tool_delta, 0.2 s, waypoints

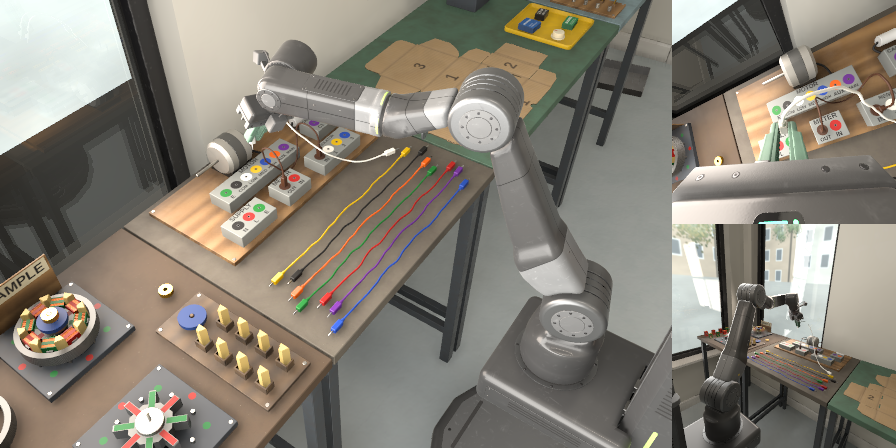R -195 805 1074, -43 86 26, 78 22 59, 11. Base. Camera 1839, -2 71 71, 100 3 0

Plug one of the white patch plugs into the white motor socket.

R514512505500512484489
